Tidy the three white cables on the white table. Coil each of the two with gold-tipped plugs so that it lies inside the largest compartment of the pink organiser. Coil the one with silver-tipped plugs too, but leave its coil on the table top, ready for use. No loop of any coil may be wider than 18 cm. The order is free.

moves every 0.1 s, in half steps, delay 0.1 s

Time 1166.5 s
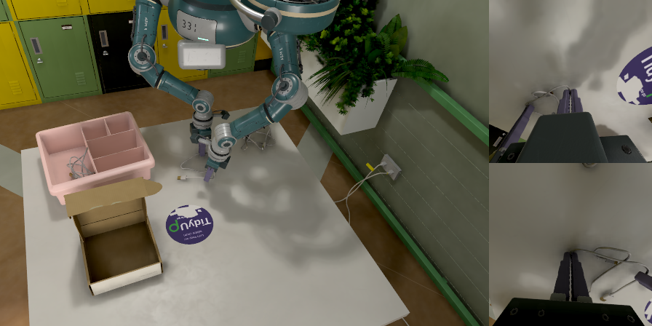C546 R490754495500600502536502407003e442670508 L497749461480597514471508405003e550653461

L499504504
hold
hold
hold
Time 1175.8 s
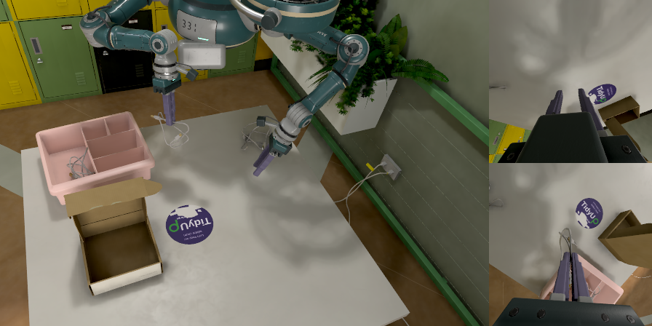C546 R468696466507597475454482413003e414646504 L535727454459591490496488401031e592635485

R500500500
hold
hold
hold
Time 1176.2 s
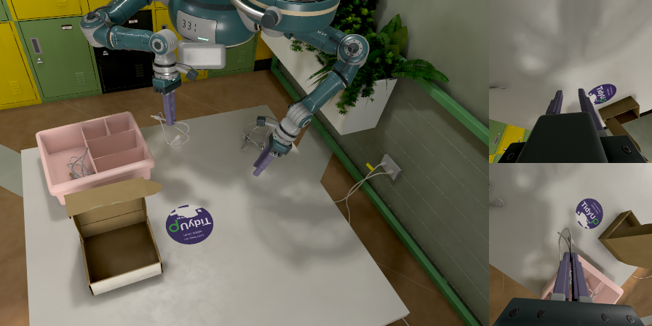C546 R469696466508597475454482413003e414646505 L535727454459591490496488401031e592635485

R488498500498502500500
R473494499498506500500
R446490496496512501500
R421486492494516501500
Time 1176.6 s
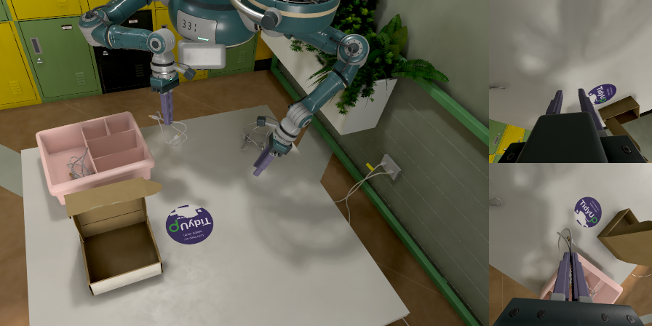C546 R467695466508596475453481414003e412645506 L535727454459591490496488401031e592635485

R403482492492520503500
R395480493491524504500
R393482493492524503500
R393486495494522501500
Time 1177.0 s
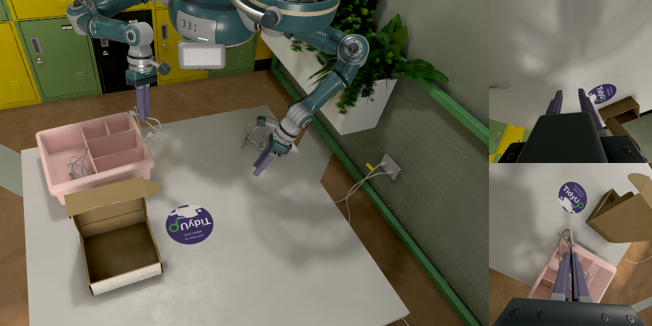C546 R447691464502595468441476423003e401643516 L535727454459591490496488401031e592635485

R390492498496522501500
R389498502500522500500
R391504504502522498500
R391506506503522495500
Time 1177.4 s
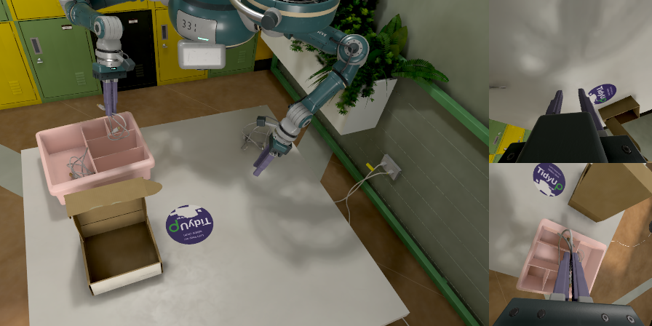C546 R426690464497594466431474433003e393640529 L535727454459591491496488401031e592635485

R389506506504520497500
R389508506504520497500
R399512506504520497500
R414518506504516497500
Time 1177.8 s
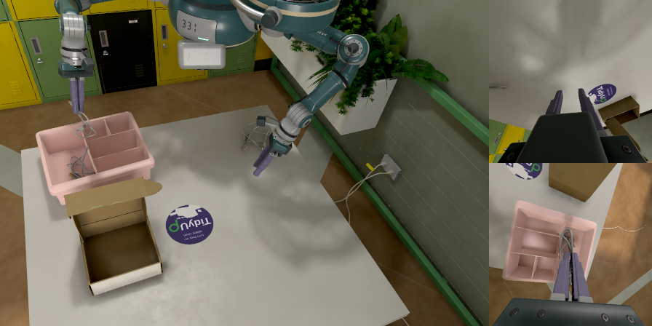C546 R400691465495595469419478445003e389639537 L535727454459591490496488401031e592635485

R440530505504512499500
R466538504504506499500
R486534501
R496522501
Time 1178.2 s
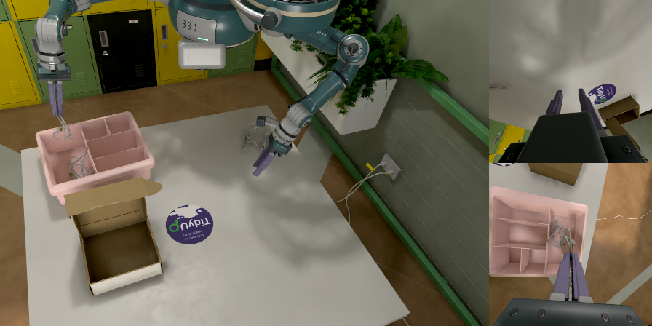C546 R386697466494596473414481452003e389640538 L535727454459591490496488401031e592635485

R500510500
R500504500500502500500
hold
hold
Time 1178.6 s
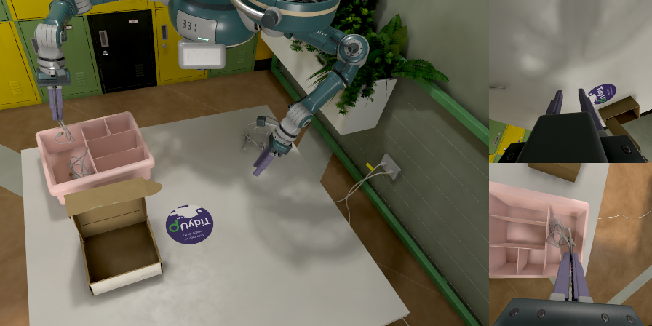C546 R385700466494596473414481453003e390641538 L535727454459591490496488401031e592635485

hold
hold
hold
R505520505
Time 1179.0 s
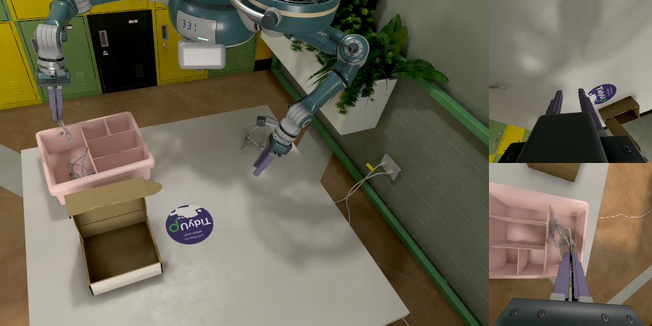C546 R385700466494596473414481453003e390641538 L535727454459591490496488401031e592635485

R508544511
R511572516
R514590520
R513592516
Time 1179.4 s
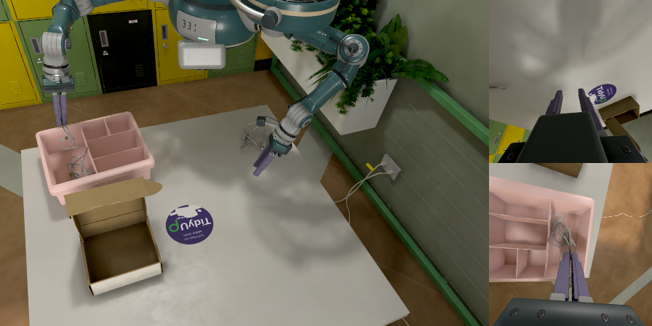C546 R387709468494596473414482453003e390644540 L535727454459591490496488401031e592635485

R508584509
R494568499
R484556491
R473542485
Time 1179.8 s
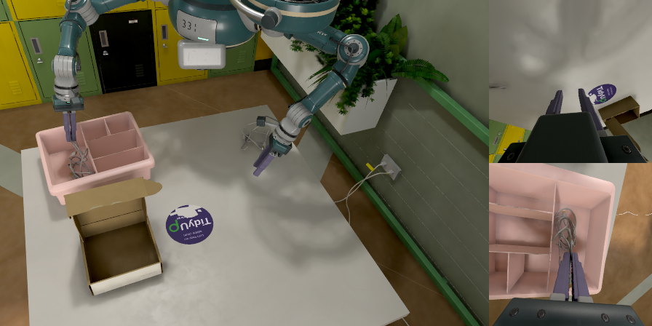C546 R388727470494596473414482453003e393651539 L535727454459591490496488401031e592635485

R468534480
R468532480
R474534482
R479536486
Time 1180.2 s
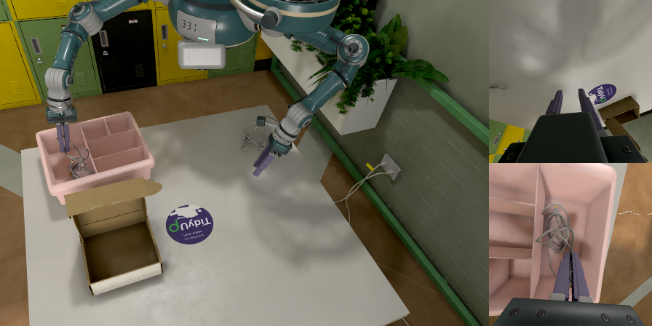C546 R382735466495596473414482453003e397655532 L535727454459591490496488401031e592635485

R483536487
R488534492
R493532495
R497526496
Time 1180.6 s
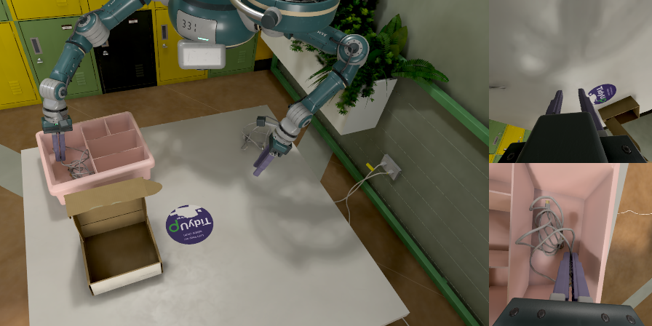C546 R378743464495596473414482453003e403659525 L535727454459591490496488401031e592635485

R499520496
R498510500
hold
hold
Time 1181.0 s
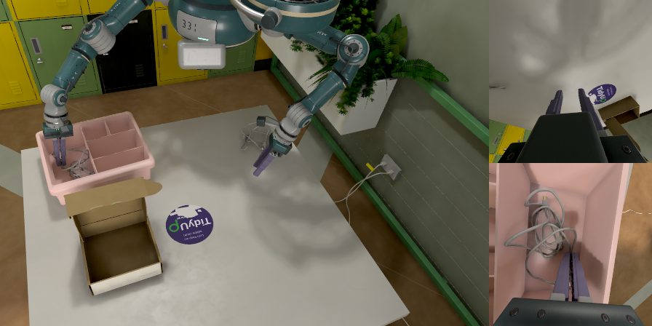C546 R378747463494596473414482453004e407661520 L535727454459591490496488401031e592635485

hold
hold
hold
R500508498500500500490
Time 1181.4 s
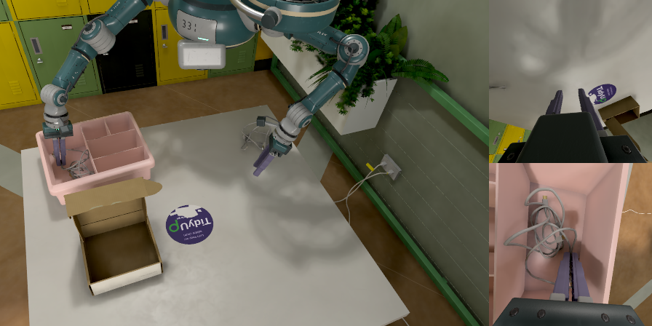C546 R378747464494596473414481453004e407661520 L535727454459591490496488401031e592635485

R502516500500500500524
R504514501
hold
hold
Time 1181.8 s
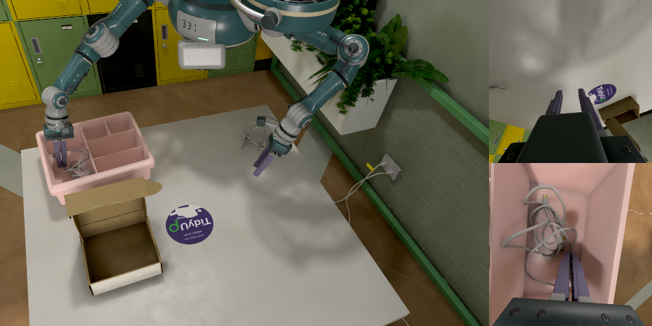C546 R378749463494596473414481453003e411662517 L535727454459591490496488401031e592635485

hold
hold
hold
hold
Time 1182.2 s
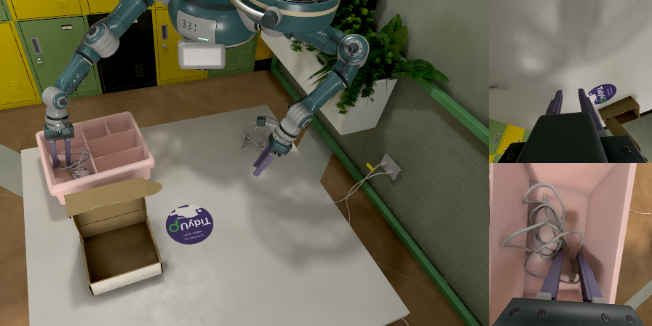C546 R378749464494596473414481453027e411662517 L535727454459591490496488401031e592635485

R500498500
R498492498
R498484500
R498470502
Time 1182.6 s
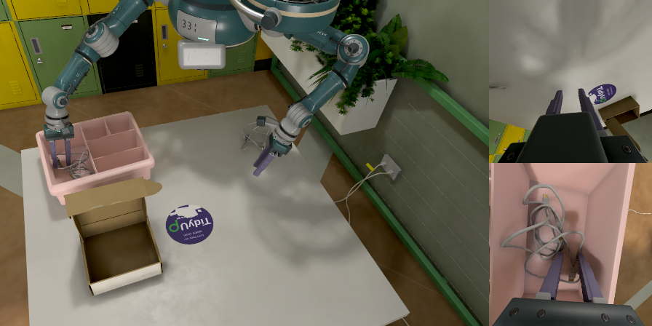C546 R378749463494596473414481453028e410662518 L535727454459591490496488401031e592635485

R501460506
R501450506
R503442508498500502500
R503428508497500505500
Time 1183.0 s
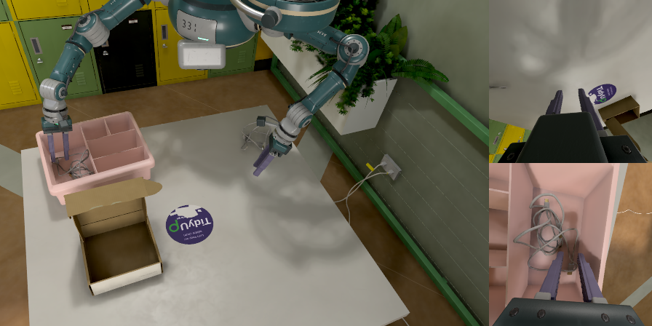C546 R378742464494596473414481453028e401658526 L535727454459591491496488401031e592635485

R506418509497500505503
R505414507495500505500
R505416507495500505500
R503432506497500505500
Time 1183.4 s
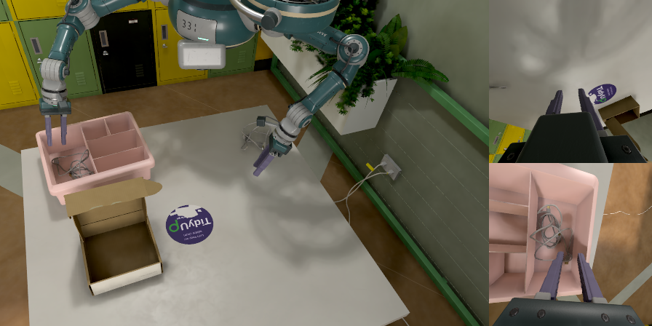C546 R379724466489595470414476454028e393650536 L535727454459591491496488401031e592635485

R503454504498500502503
R502476500
R502492500
hold
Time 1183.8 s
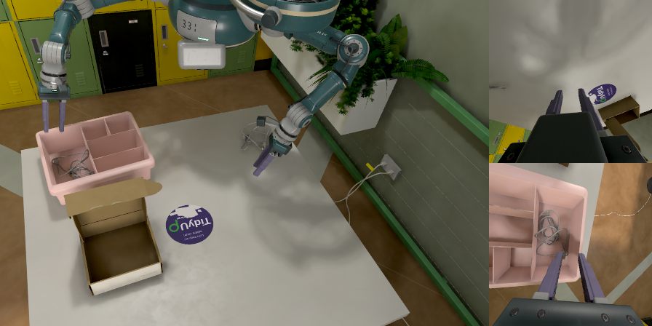C546 R379713467487594468415473455031e390645541 L535727454459591490496488401031e592635485

hold
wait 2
R505492505500500502504
R513482514499500504519
R524464528498500509500
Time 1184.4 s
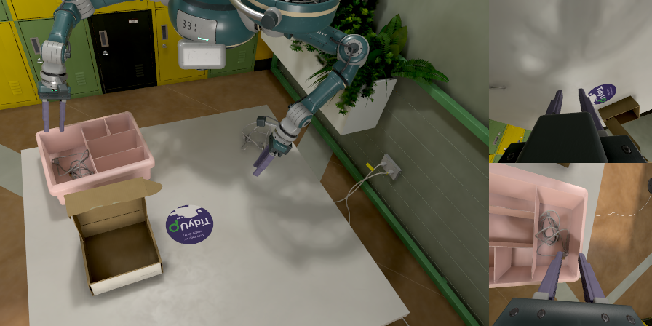C546 R379713467487594468415473455031e390645541 L535727454459591490496488401031e592635485

R534448540498502511535
R539438548498502513500
R539440546498502513527
R529456533499502508500
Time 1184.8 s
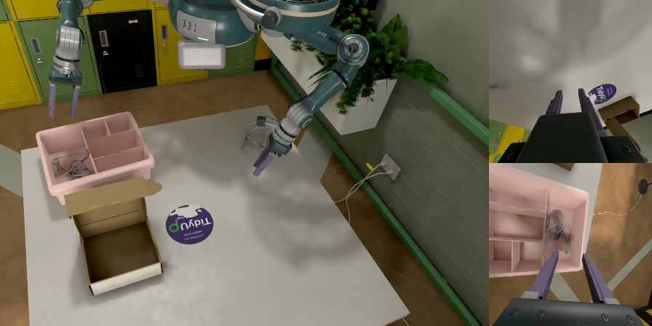C546 R386702475479592467417465456052e388640549 L535727454459591491496488401031e592635485

R518474521499502504500
R508488509
R503496504
R500500500502500500500
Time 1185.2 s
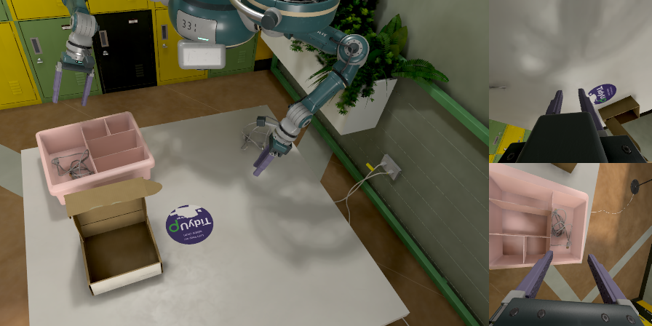C546 R390696480474590466418461457070e388638553 L535727454459591491496488401031e592635485

hold
hold
hold
hold
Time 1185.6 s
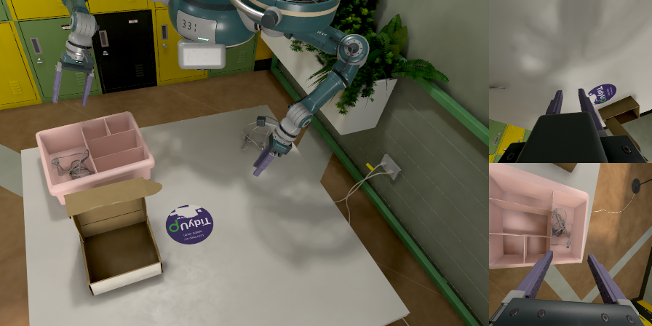C546 R391696480475591466418461457070e388638553 L535727454459591490496488401031e592635485

hold
hold
hold
hold
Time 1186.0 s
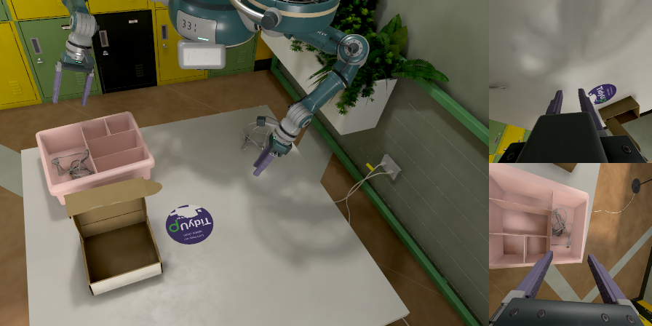C546 R390696480475591466418461457070e388638553 L535727454459591490496488401031e592635485

hold
hold
hold
hold
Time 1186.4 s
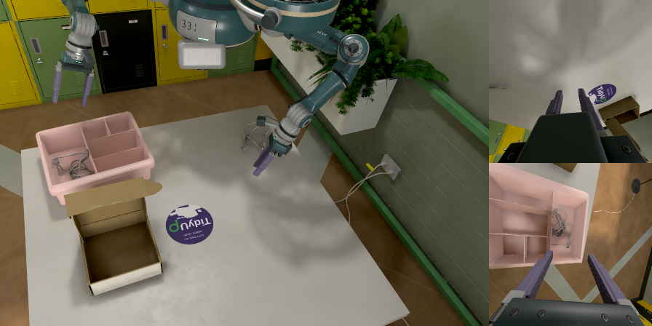C546 R390696480475591466418461457070e388638553 L535727454459591490496488401031e592635485

done
